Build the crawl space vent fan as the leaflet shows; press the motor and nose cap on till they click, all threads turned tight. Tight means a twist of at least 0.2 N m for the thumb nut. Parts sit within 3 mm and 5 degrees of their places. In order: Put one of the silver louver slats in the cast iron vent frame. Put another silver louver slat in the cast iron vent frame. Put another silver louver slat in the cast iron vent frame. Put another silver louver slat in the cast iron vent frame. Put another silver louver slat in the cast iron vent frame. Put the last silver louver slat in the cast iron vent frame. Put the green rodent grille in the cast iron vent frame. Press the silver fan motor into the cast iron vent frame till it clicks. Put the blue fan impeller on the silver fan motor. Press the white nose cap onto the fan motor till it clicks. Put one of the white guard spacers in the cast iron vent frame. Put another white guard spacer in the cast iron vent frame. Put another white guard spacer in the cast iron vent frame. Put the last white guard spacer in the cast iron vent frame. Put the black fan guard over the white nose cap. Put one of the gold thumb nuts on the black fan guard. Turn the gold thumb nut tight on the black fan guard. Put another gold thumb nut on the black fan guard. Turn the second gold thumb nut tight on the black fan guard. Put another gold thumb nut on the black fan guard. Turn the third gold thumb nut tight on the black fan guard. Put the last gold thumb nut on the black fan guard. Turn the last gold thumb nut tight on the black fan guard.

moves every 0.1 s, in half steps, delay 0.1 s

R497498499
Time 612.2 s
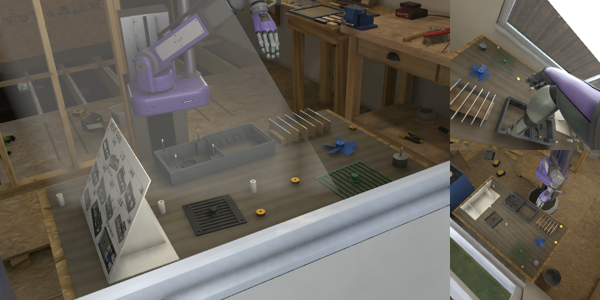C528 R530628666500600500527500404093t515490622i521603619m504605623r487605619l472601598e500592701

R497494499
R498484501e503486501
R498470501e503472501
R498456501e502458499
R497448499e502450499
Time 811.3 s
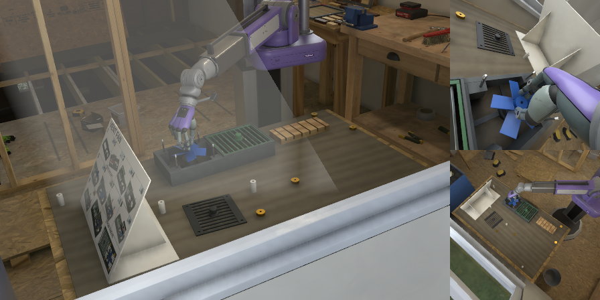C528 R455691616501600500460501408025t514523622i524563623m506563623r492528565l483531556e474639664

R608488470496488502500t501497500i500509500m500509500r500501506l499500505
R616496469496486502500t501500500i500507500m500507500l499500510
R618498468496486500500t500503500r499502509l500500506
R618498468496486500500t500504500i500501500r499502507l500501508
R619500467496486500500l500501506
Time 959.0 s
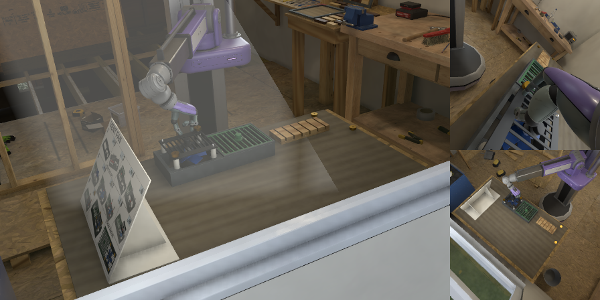C528 R452686635500600500586500551016t515521622i516568623m506536587r491531578l482532570e434634642

R500498522
R507498523i500504500
R514498520
R519498513
R521498503i499504500
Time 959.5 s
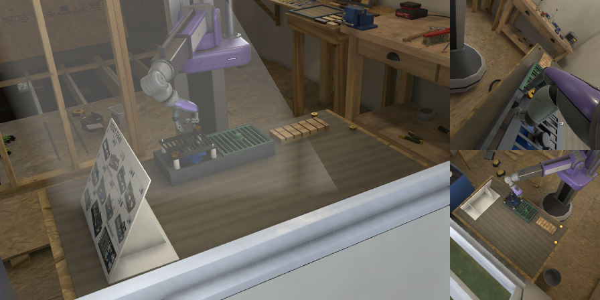C528 R453686640500600500586500551017t515521622i516571623m506536587r491531578l482532570e435634647

R521498497
R519500489i498505500
R516500483
R513500481
R508498480i498497500
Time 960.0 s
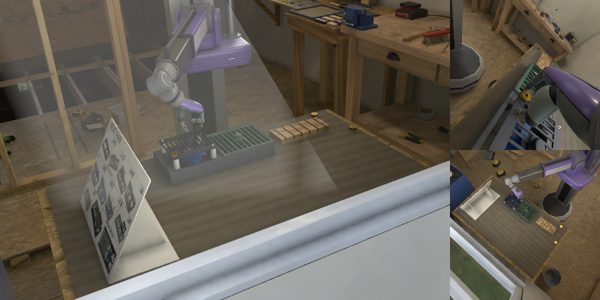C528 R458686639500600500586500551021t515521622i515579623m506536587r491531578l482532570e439634646

R501498479i498495500
R496498478i499493500
R487500482i500493500
R481500487i501492500
R474498497i501491500
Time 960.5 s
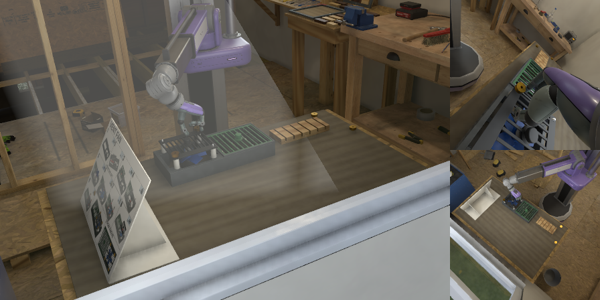C528 R458686633500600500586500551021t515521622i513579623m506536587r491531578l482532570e439634641

R471498505i501490500
R474500515
R476500525i501493500
R485498525i501500500
R493498521i500504500
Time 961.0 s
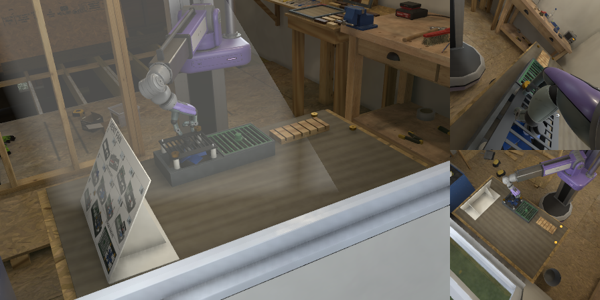C528 R452686635500600500586500551016t515521622i515569623m506536587r491531578l482532570e434634642

R500500522i500505500
R507500523
R513498518i500504500
R519498513
R521498503i500503499
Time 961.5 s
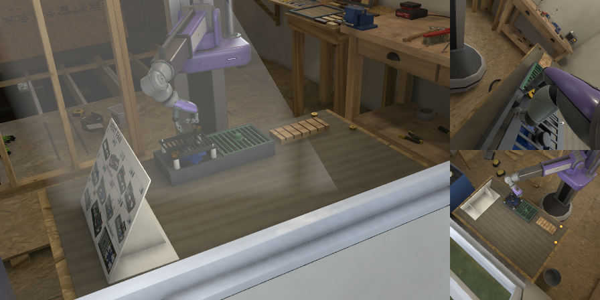C528 R453686640500600500586500551017t515521622i516571623m506536587r491531578l482532570e435634647

R522498496i499505499
R520498490i498505499
R514498489i498505499
R508498489
hold
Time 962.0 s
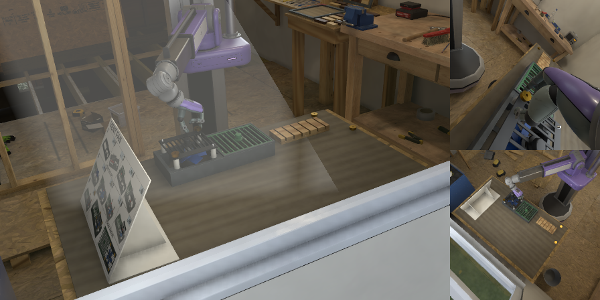C528 R458686639500600500586500551020t515521622i515578622m506536587r491531578l482532570e439634646

Ri499497500
hold
Ri500494500
R501500493i500493500
R506500484i500491500
R501500479i500491500
R494498478i501491500
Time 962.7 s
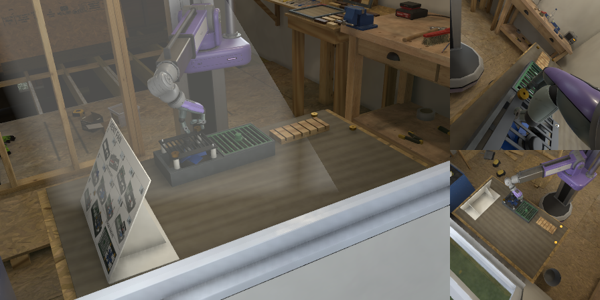C528 R459686637500600500586500551021t515521622i514579623m506536587r491531578l482532570e440635644

R486498480i501490500
R478498486
R474498497i501490500
R472500507
R476500514i501495499
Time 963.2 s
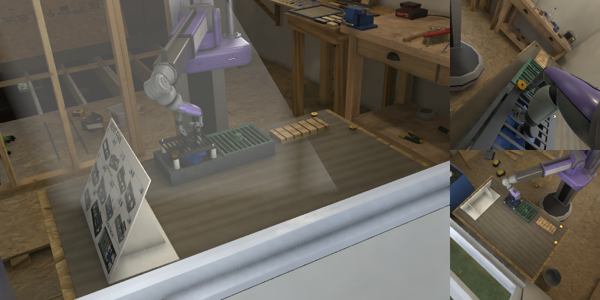C528 R456686632500600500586500551017t515521622i514571623m506536587r491531578l482532570e437634640

R480498518i501500500
R487498519i500505500
R493498521i500507500
R500498522i499506500
R507498523
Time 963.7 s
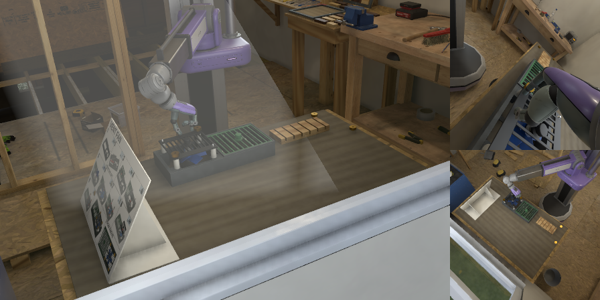C528 R451687637500600500586500551016t515521622i516570623m506536587r491531578l482532570e434635644

R513500518i499505500
R519500513i499506501
R522498505i499507501
R522498496
R519498489i499506500
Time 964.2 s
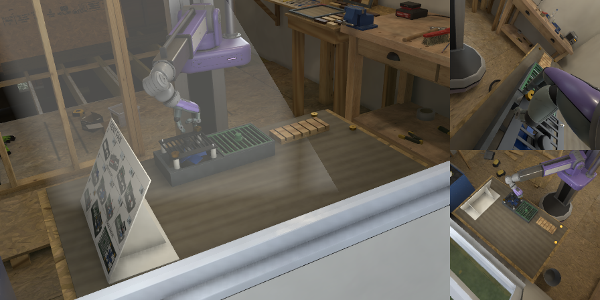C528 R454687641500600500586500551017t515521622i516571623m506536587r491531578l482532570e437635648

R516498483
R513500481i498500499
R508500480i498497499
R503498479i498496499
R496498478i499494499
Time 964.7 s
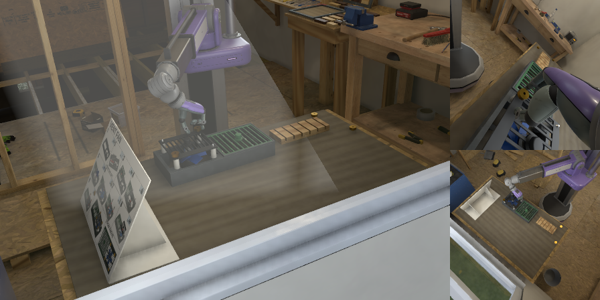C528 R459687637500600500586500551022t515521622i515580623m506536587r491531578l482532570e440635644

R487500482i500494500
R479500488i501494500
R474498497i501492500
R474498506i501492500
R474498515i501492500
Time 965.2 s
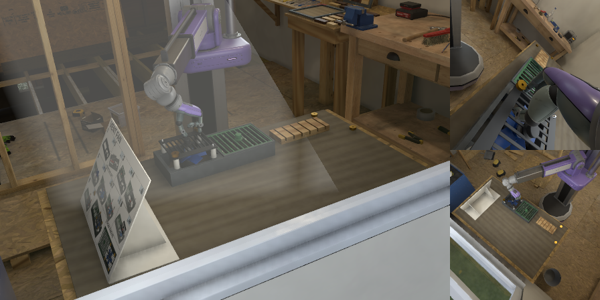C528 R456687632500600500586500551021t515521622i514578623m506536587r491531578l482532570e438635640

R478498524i501494500
R486500527i501499500
R492500524i500502500
R500498522i500504500
R506498522
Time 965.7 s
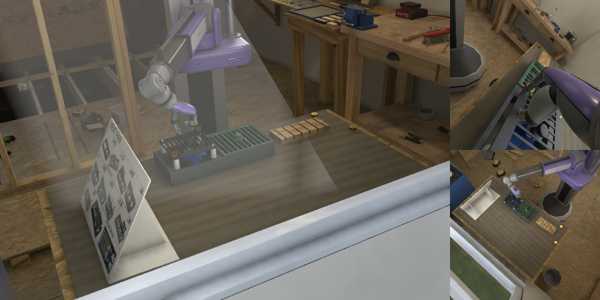C528 R451687637500600500586500551016t515521622i515569623m506536587r491531578l482532570e434635644

R513498518i500505500
R519498513
R522498505i499506501
R522498496i498508501
R519500489
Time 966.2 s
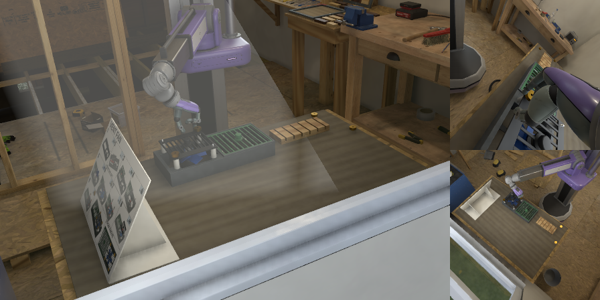C528 R455687641500600500586500551017t515521622i516571623m506536587r491531578l482532570e437635648

R514500487i498505500
R507498492
R503498496i499499500
Ri499497500
Ri499496499
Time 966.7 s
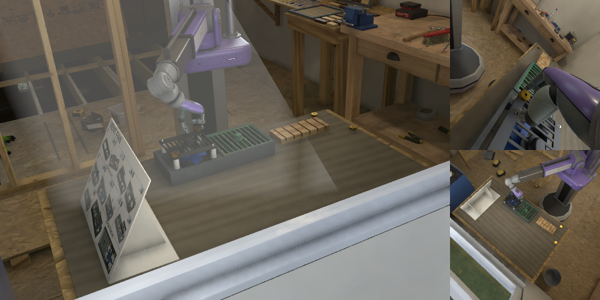C528 R458687638500600500586500551021t515521622i515580623m506536587r491531578l482532570e440635646

Ri499494499
Ri500493499
Ri501492500
Ri501491500
R498498496i501491500
R503498488i501490500
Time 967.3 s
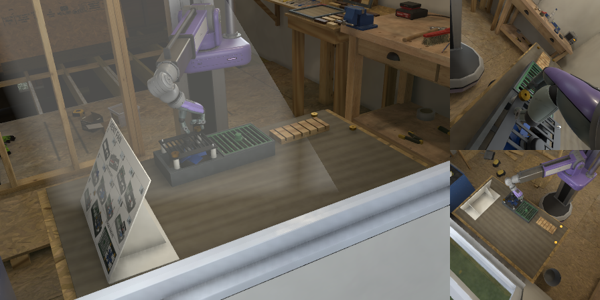C528 R458687638500600500586500551021t515521622i514579623m506536587r491531578l482532570e440635646

R502498481i501489499
R497498479i501489499
R489500481i501489499
R479500484i501489499
R473498491i502490500
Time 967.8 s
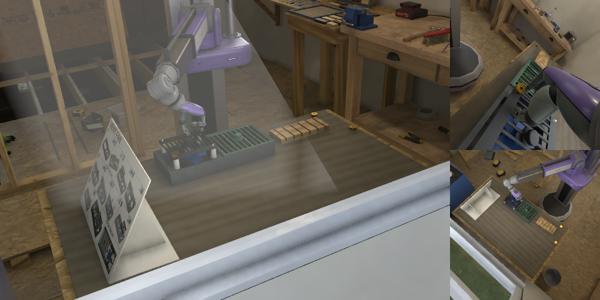C528 R458687633500600500586500551019t515521622i514575623m506536587r491531578l482532570e440635641

R471498500
R475498512
R479498517i500502500
R485498520i499507500
R491500522i499508500
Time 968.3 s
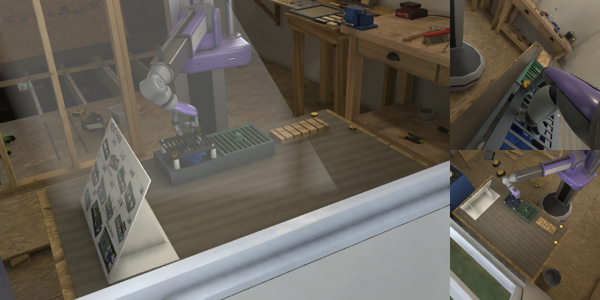C528 R452687635500600500586500551015t515521622i516567623m506536587r491531578l482532570e435635642

R495500522
R502498523
R512498521i499506501
R519498515
R520498506
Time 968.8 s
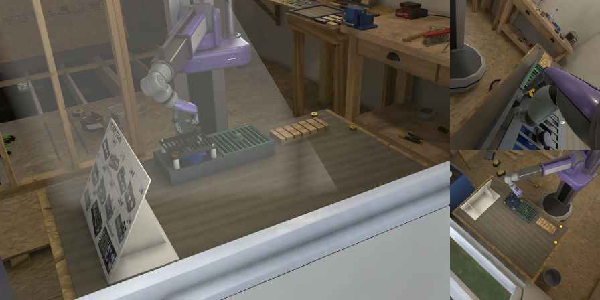C528 R453687640500600500586500551017t515521622i516571623m506536587r491531578l482532570e435635647

R521498499i499505500
R521500492i499505500
R518500487
R515498484
R511498481i499500499
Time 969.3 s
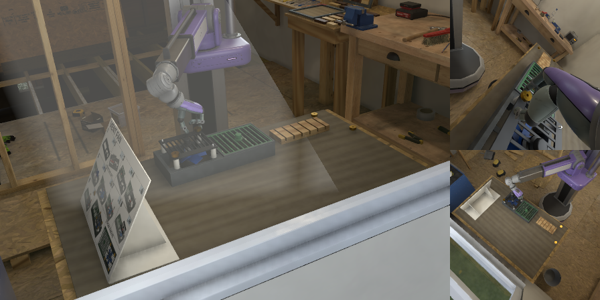C528 R458687639500600500586500551020t515521622i515578623m506536587r491531578l482532570e439635647

R506500480i499498499
R499500479i499496499
R489498481i500495499
R481498485
R476498492i501493500
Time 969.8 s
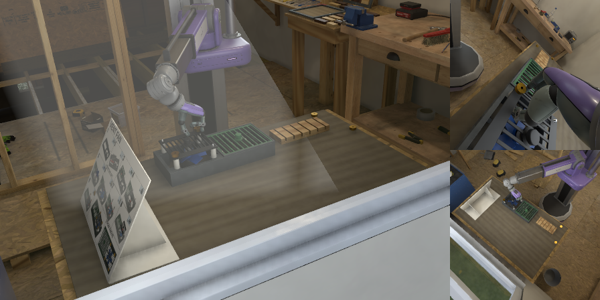C528 R458687633500600500586500551021t515521622i514578622m506536587r491531578l482532570e440635641

R474500501i501493500
R474500510
R476500520i502493500
R481500529i501496501
R490500529t500499501i501500501
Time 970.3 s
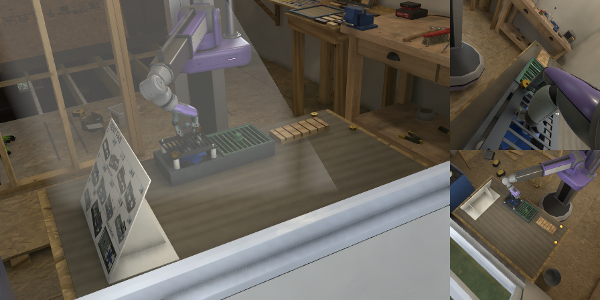C528 R452687634500600500586500550015t515522621i515569622m506536587r491531578l482532570e435635641

R496500524i500502501
R502500523t501499501i500503500
R510500520i500504500
R517500516i499504500
R521500507t502501500
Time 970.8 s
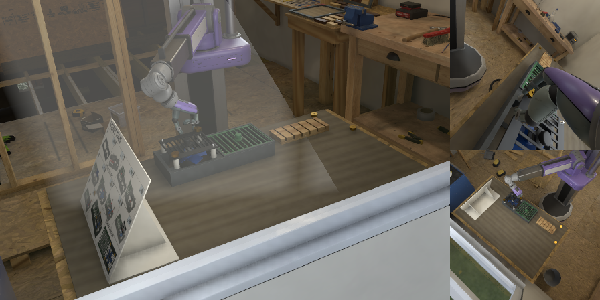C528 R453687640500600500586500551019t514519622i516570623m506536587r491531578l482532570e435635647

R522500500i499505500
R522500491t501502499i498506500
R518502487i498506500
R512502488t499502500
Rt499502500
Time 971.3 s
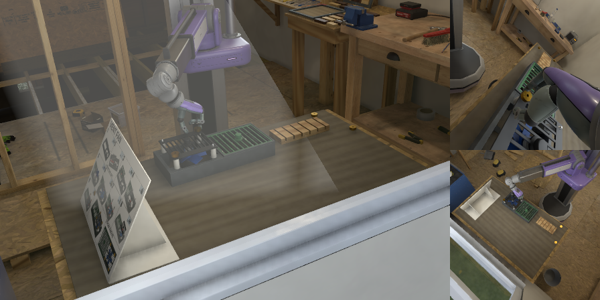C528 R458687639500600500586500551021t517521622i515577623m506536587r491531578l482532570e439635647

Ri499498500
Rt498501500i499497500
Ri499495500
Rt497501500i499494499
Ri500493499
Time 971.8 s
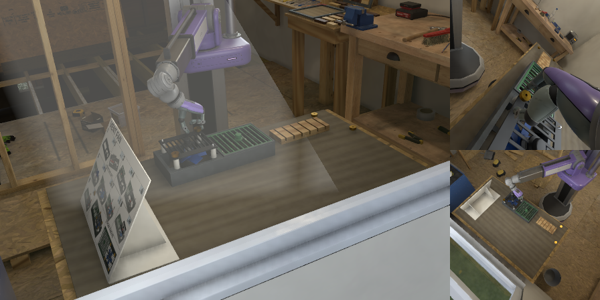C528 R458687639500600500586500551021t516522622i514579623m506536587r491531578l482532570e440635646

Ri500492499
Rt497500500
R502500495i501491499
R505500487i501490499
R504500480
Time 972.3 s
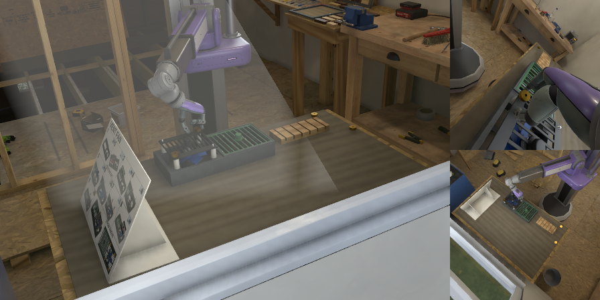C528 R458687639500600500586500551020t515522622i515578622m506536587r491531578l482532570e440635646

R499500476i500490500
R496500478i500489500
R498500483t499498501i501489500
R503500496t501499500i502489499
R509500514
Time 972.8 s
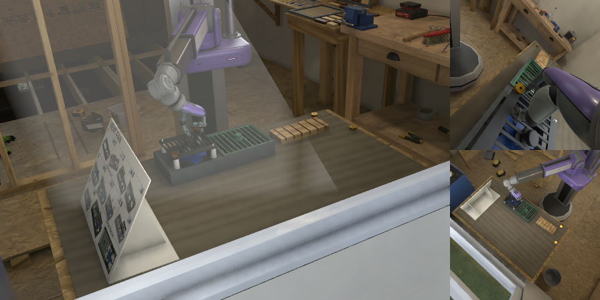C528 R459687634500600500586500551017t513521622i515571623m506536587r491531578l482532570e441635641

R510500526i501495500
R503498534t501500500i501499500
R498498532t503510499i501498500
R497500521t504509500i500502500
Rt508510499i500494499
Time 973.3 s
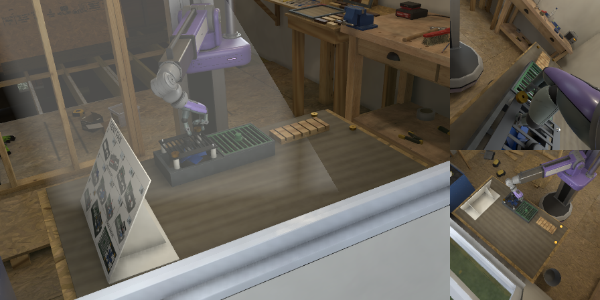C528 R461688639500600499586500551025t506512622i515570623m506536587r491531578l482532570e442635647

Rt510518498i502487498m500499497r500500497l501500499
Rt511530493i503475494m500498496r501499496l501499496
Rt513543486i507463487m500498496l502499496
Rt514548482i508458483m500498496r500499496l502499496
Rt513539486i507464486m500498496r500499496l502500496
Rt505493503i499508501m500501503r499501503l499500503
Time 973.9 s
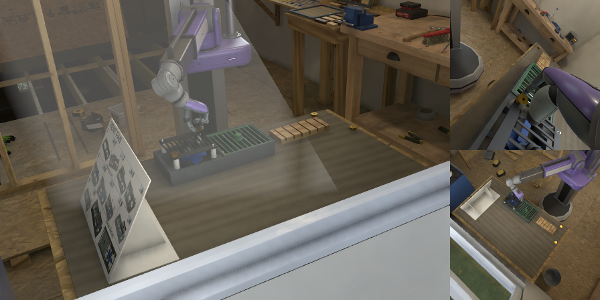C528 R461687640500600499586500551003t510531619i515564622m506534583r492530575l483531566e443635648

Rt506491504i499509501m500501503r500501503l499501504
Rt507491504i499509501
Rt506492503i500506500m500501502r500501502l500501502
Rt505493502i501500500m500501502l500501502
Ri500498500m500501502l500501502
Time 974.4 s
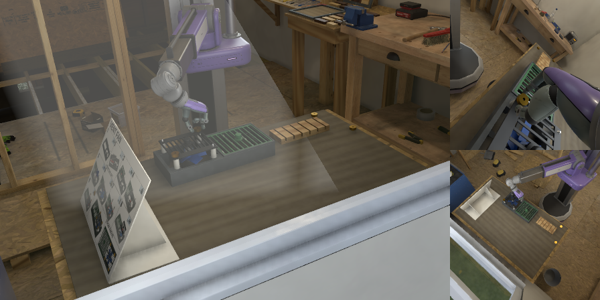C528 R461687640500600500586500551013t515526622i515573623m506535585r492531577l482532568e442635648

Rt503494501m500501501l500501502
Rt500501500i500496500m500501501
R497504499t500512497i502487498m500500499r500499498l501500500
Rt500522493i503477495m500498496r500499496l501499497
Rt503534485i506466488l501499496
Rt504538479i508457480m500498496r500499496l501499496
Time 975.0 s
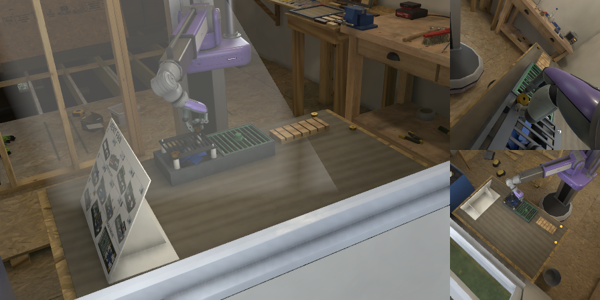C528 R461687640500600500586500551006t516530621i516566623m506535585r491531577l482532569e442635647

Rm500498496r500499496l501499496
Rm500498496r500499496l501500496
Rm500499496r500499496l501500496
Rm500499496r500499496l501500496
Rm501499496r500499496l501500496
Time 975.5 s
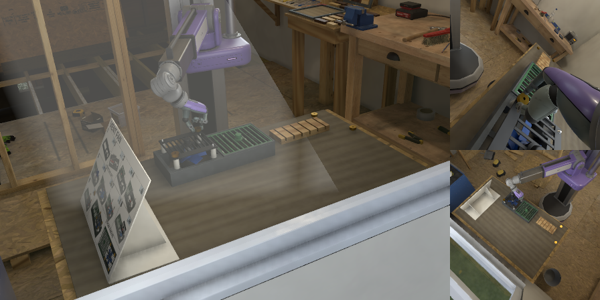C528 R461687640500600500586500551002t516532621i515566623m506533578r492529571l483531561e442635647

Rm501499496r500499496
R500500500500508500500m500499496r500499496l500500497
R499500498500528500500m500500496r500500496
R499502498500544500500
R498502501498550501500
R498500501498550501500m500501498r500500497
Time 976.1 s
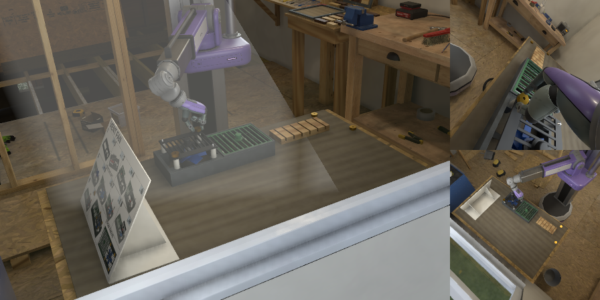C528 R461687640500600501594500535001t516532621i515566623m507532573r492529566l483531557e440635651

R497500499500550500500
R497500499500550500500
R498500501498550501500
R498500501498550501500
R498500501498550501500
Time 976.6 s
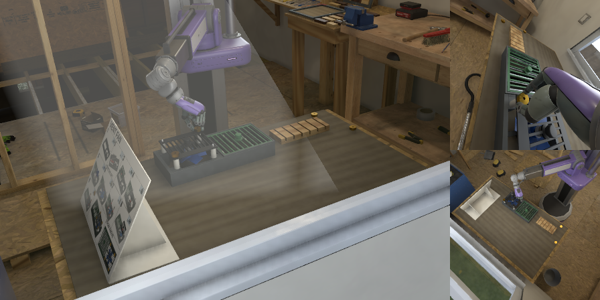C528 R461687640500600501599500489002t516532621i515566623m507533571r492528564l483531556e437635664

R497500499498550501500
R497500499498548501500
R498500501500548500500
R498500501500550500500
R498500501498548501500
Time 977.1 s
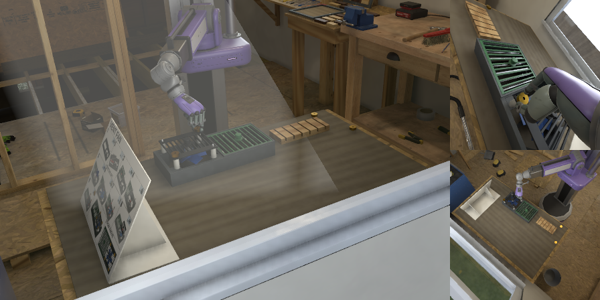C528 R461687640500600501584500446002t517532621i515566623m507533571r492528564l483531556e440635676

R498500501498548501500
R498500501498550501500
R498500501500550500500
R498500501500548500500
R498500501501548502500
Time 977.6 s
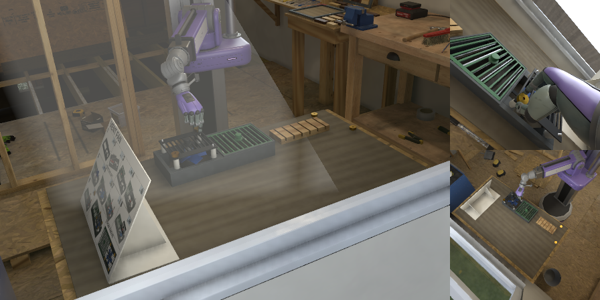C528 R461687640501600500551500414002t517532621i516566623m507533571r492528564l483531556e447635687

R498500501501550502500
R498500501498550501500
R496500502498548501500
R498500501501548502500
R498500501501550502500t503536480i508457479m500500499
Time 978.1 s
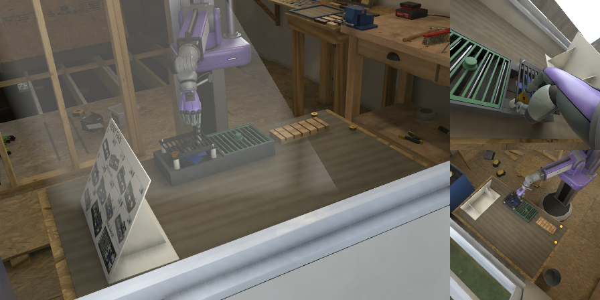C528 R461687640501600499507499400002t517532621i516566623m507533571r492528564l483531556e456635693

R496500502500550500500
R496500502500550500500
R496500502503550501500
R496500502501546502500
R496500502500532500500
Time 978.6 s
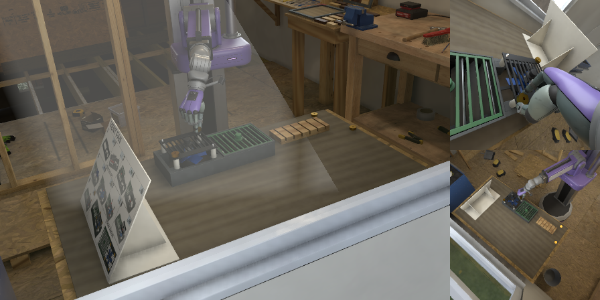C528 R461687640500600500462500407002t515532621i516566623m507533570r492528564l483531556e467635693

R495500504502522499500
R498498501500500500500
Rt508537479
hold
hold
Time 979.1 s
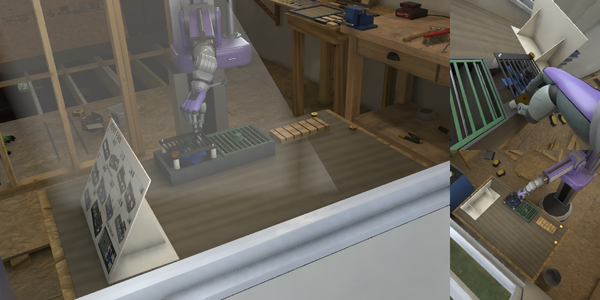C528 R462687640500600498451499413002t513532621i517565623m507533570r492528564l483531556e470635692

hold
R496500502502502499500
R496498502502514499500
R496498502503528501500t509537479i507458480
R498500501503534501500
R498498501503536501500
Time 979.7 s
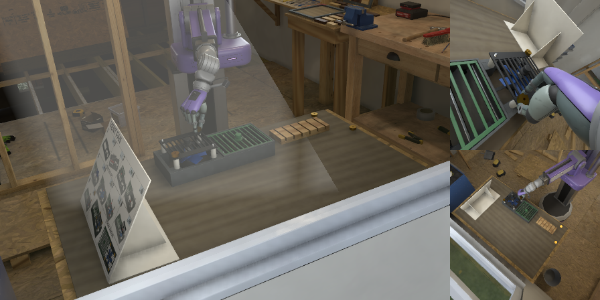C528 R462687640500600499440499420002t513532621i517565623m507533570r492528564l483531556e472635690

R496498502502536499500
R497500504502534499500
R496498506502534499500
R496498506503536501500
R496498506503536501500
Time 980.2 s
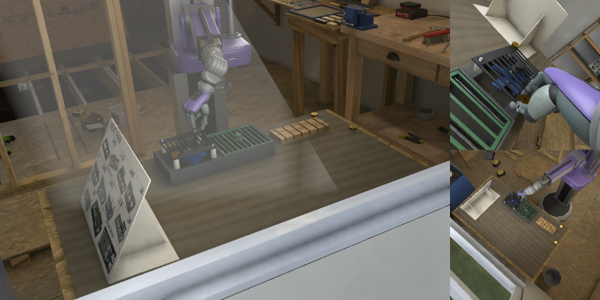C528 R462687639500600499418500443000t518533621i517564623m507533570r492528564l483531556e478635684

R497498508502534499500
R497498508502528499500
R497498508504518500500
R497498508504514500500
R495498509502514499500
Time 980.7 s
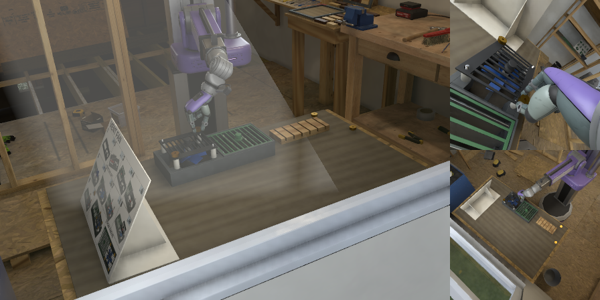C528 R462687639500600500407500464000t517533621i517564623m507533570r492528564l483531556e482635678

R496498511502512499500
R498498510502512499500
hold
hold
hold
